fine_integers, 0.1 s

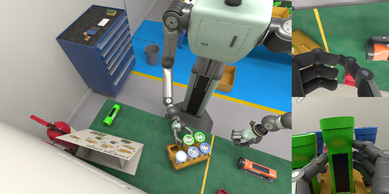R 487 33 930, 73 67 15, 68 -73 -1, 39, tips 0 -29 144, 23 28 146, 0 28 147, -23 28 146. L 381 303 945, 25 -21 -94, 12 98 -19, 0, tips 0 1 145, 23 -11 109, 0 -11 108, -23 -10 108. Base. Camera 808 4 1872, -45 -30 -84, -45 89 -8
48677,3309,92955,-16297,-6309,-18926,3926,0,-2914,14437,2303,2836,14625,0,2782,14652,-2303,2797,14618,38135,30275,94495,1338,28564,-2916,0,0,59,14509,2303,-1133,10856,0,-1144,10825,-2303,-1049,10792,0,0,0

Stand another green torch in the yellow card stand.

48699,3344,91369,-16312,-6316,-18916,2456,0,-734,13699,2303,1638,14339,0,1559,14358,-2303,1674,14339,38112,30302,94495,1337,28563,-2920,25,0,12,14553,2303,-1139,10808,0,-1144,10824,-2303,-1064,10808,-4,-1,1
